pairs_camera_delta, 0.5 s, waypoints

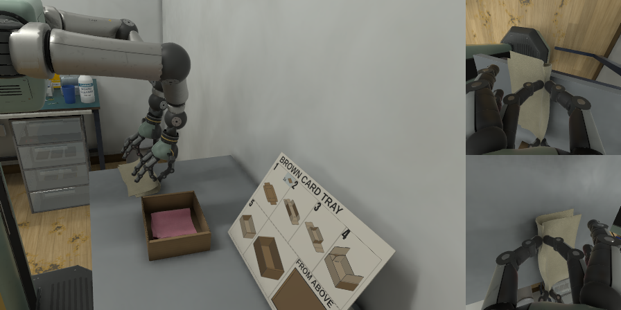R -275 81 1176, -34 88 31, -82 -12 -56, 0, tips 0 -10 145, 23 78 145, 0 6 147, -23 78 145. L -364 1 1319, -34 88 32, 83 12 55, 0, tips 0 11 145, 23 -77 145, 0 -6 147, -23 -78 145. Base. Camera 670, 8 -89 -45

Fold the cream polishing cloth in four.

R: position x=+11 y=+9 z=+10 rotation rx=-1.4 ry=-2.2 rz=+2.7 thumb thumb_x=+0 thumb_y=+8 thumb_z=-3 index index_x=+0 index_y=+0 index_z=+0 middle middle_x=+0 middle_y=-12 middle_z=-6 ring ring_x=+0 ring_y=+0 ring_z=+0 | L: position x=+9 y=+10 z=+10 rotation rx=-1.0 ry=-2.3 rz=+2.8 grip=+1 thumb thumb_x=+0 thumb_y=-8 thumb_z=-3 index index_x=+0 index_y=+0 index_z=+0 middle middle_x=+0 middle_y=+12 middle_z=-6 ring ring_x=+0 ring_y=-1 ring_z=+0
